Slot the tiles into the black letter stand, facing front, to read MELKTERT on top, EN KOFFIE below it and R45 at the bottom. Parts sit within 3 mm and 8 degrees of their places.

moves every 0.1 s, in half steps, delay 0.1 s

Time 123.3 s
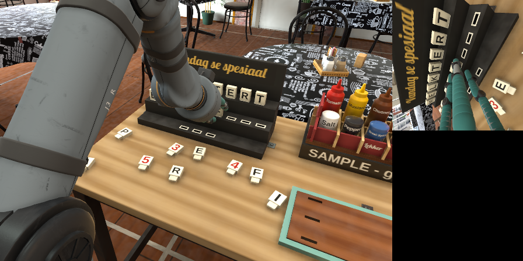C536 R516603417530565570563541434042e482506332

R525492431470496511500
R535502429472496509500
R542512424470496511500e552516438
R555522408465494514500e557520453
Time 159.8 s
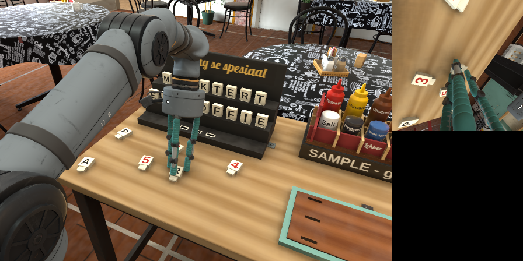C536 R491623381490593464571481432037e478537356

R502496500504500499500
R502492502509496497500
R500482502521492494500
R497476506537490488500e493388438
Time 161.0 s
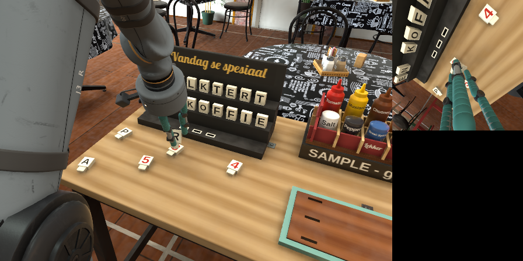C536 R489606399512590543577519439035e471499327

R499488549533504496500
R499494553538508493500
R502498557545512488500
R511504555550516484500
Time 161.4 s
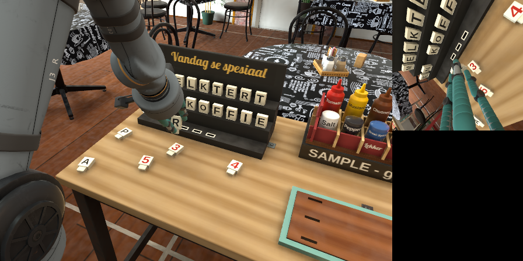C536 R488604411518573566575533443035e464500335

R518510548550520484500
R518516536545520486500
R512520526537518486500
R505518517526514488500
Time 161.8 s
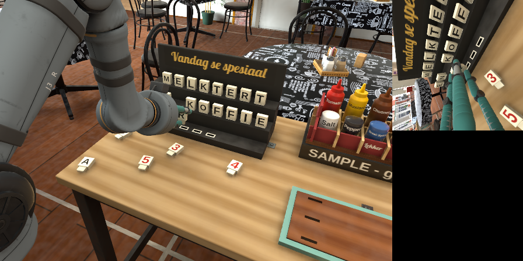C536 R492607419534546582571544446035e463515351

R502514511516510491500
R501512504509504496500
R500512502
R502510500
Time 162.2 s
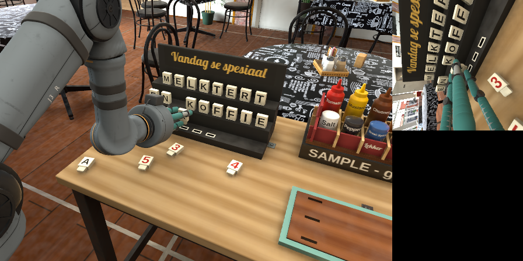C536 R492609420539537584571546447035e461524356

hold
hold
R500502500
hold
hold
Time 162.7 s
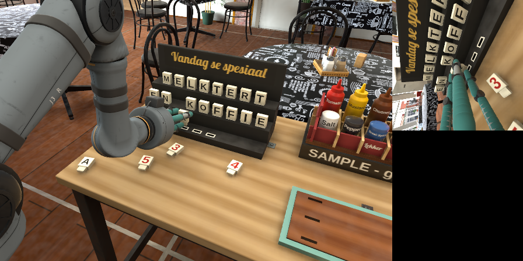C536 R492610420539537584571546447035e462524356

hold
R500508502498502500500
R501516504
R499518504498502500500
R500516502
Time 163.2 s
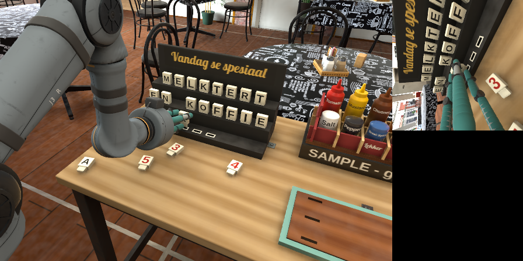C536 R492612421540538583570545445035e461526358

hold
R500504500
hold
hold
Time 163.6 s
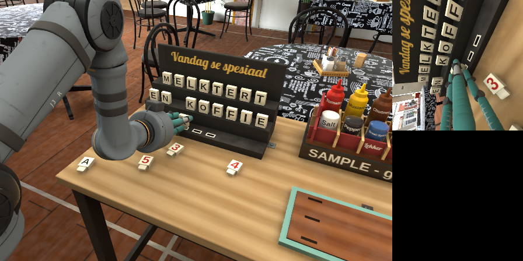C536 R492614421540539583570545445035e461527358

R500500500485500505500
R500500498474500512500
R499506496480500511500
R497514495491500504500
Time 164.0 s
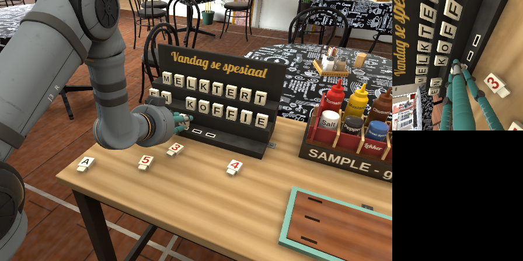C536 R492614421538550578568542440035e460520355

R498514498
hold
hold
R500502500500500500510
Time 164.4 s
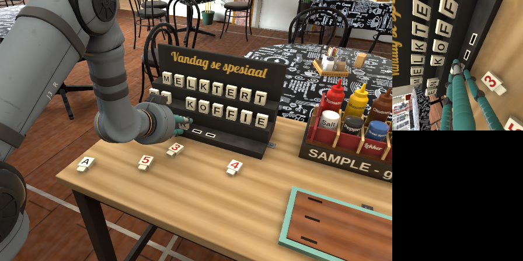C536 R492616421538551577568541439035e460520355

R500502500500500500504
R499500496498500502500
R496494487491500504500
R497484471482502509509
R505472452473504515500
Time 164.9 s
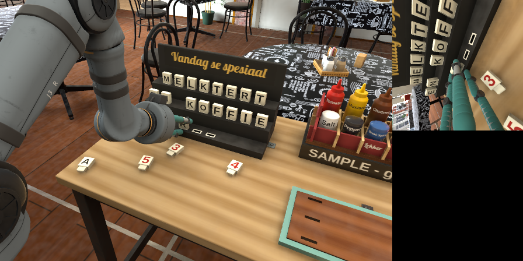C536 R491616419536556575567540437036e460515352

R524466433466504518500
R553474422462504522500
R577486420459504523500
R591494421459504523500
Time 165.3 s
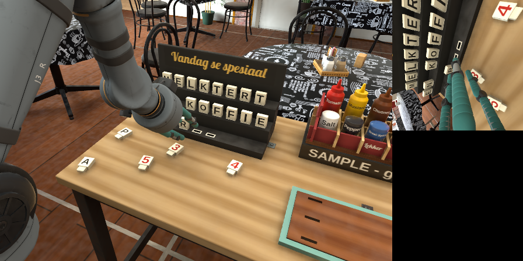C536 R499610404529577556559532426044e467501336

R592502427459504523500
R587510436459504523500
R572516450459504523500
R560520460462504522500
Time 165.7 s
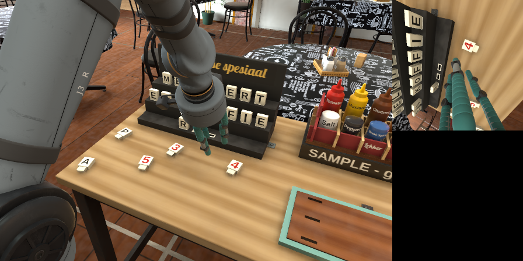C536 R518611388516594529552517416045e485504331

R546526470466504518500
R532530479471504515500
R519526487477502512500
R507520495486502508500
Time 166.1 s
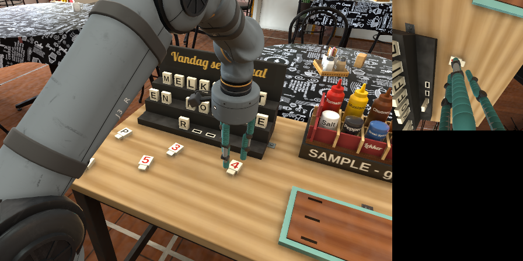C536 R527617383503600505549503413045e495518338

R500512498493502503500
R500506500
R500502502
hold
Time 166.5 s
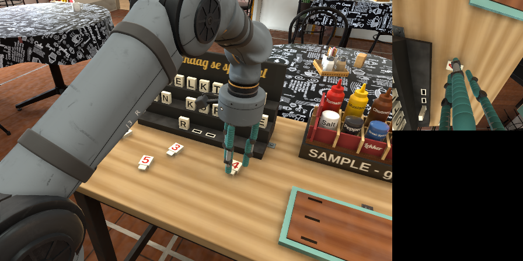C536 R528619382500600500548500412044e496522339

hold
hold
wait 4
R498510500
R498522500
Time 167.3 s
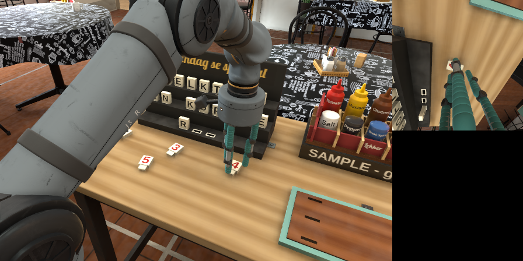C536 R527619382500600500548500412045e496522339

R498524500
R498518500500500500491
R500508500
hold
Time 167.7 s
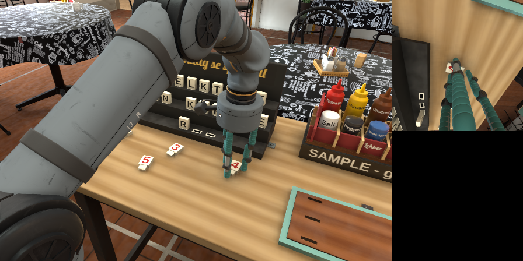C536 R527624382500600500548500412043e496524340

hold
R500498498500500500490
R498488498
R495476493
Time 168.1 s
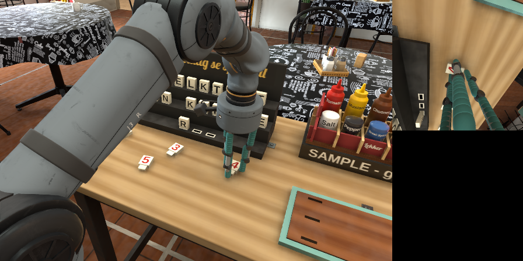C536 R527623382500600500548500412036e496523340

R475472471500496500500
R453476447500492500500
R436486428500490500500
R429498420498490502500
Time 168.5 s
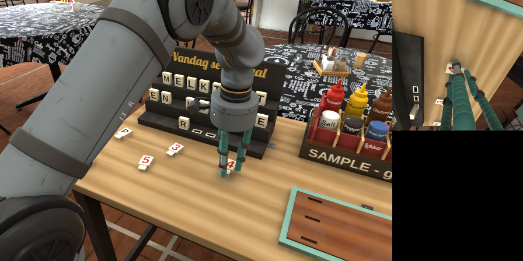C536 R520618374501600501552500414035e490509333

R439514430495490503500
R455524447
R475528471498496502500
R490524490500498500510
